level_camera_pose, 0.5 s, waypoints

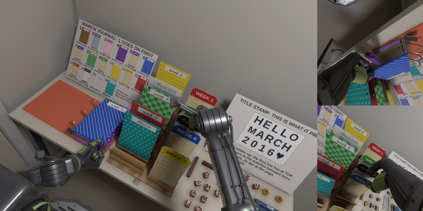R 222 570 381, -8 100 4, 45 0 89, 16, tips 15 31 124, 24 62 125, 6 62 125, -10 40 66, -21 39 60. L -90 755 390, 46 2 89, -19 -98 12, 0, tips 14 -40 124, 24 -50 125, 4 -52 124, -10 -43 56, -22 -42 51. Base. Camera 824, 15 77 62, 98 -19 0
R555642345492600504545500589016t500500500i500500500m500500500r500500500l500500500 L477689347546502589481402512000t500500500i500500500m500500500r500500500l500500500 B500500500

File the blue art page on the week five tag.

R555648344492600504545500589016i501501500m501501500l500500499 L477691348547499588471405514000t506466481i493519490m502513492
